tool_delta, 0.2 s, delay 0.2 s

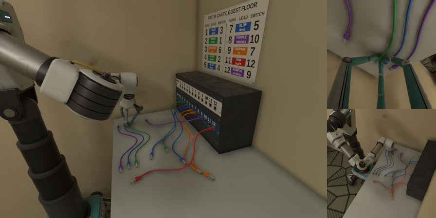R -239 425 805, -24 92 32, -87 -5 -49, 6, tips 0 -20 199, 4 2 200, -4 1 200. Base. Camera 1262, -3 40 92, 100 6 0

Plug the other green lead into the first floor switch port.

R485473463508493518504t500508498i487493494m514494494 B500500500
